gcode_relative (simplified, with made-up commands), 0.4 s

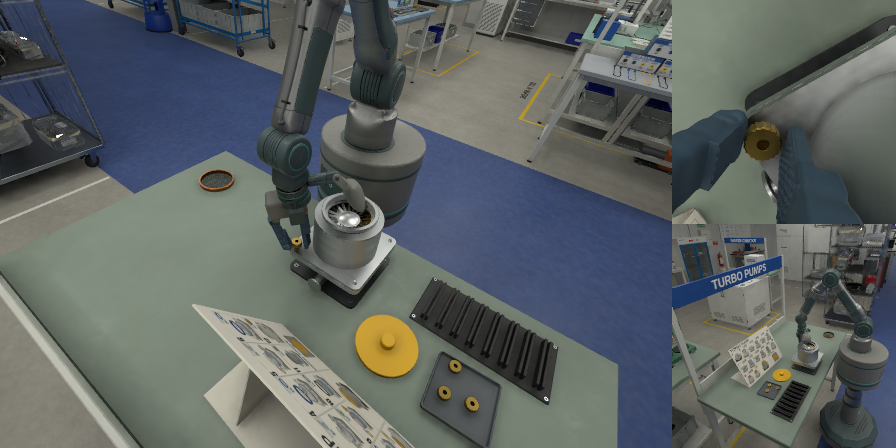R 423 178 101, -13 8 -99, -84 52 16, 28. Base. Camera 740 572 647, -53 -49 -69, -74 66 10

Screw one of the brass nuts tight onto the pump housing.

G91 G1 X1.7 Y-12.5 Z0.5 A0.0 B0.0 C0.0 S27.6
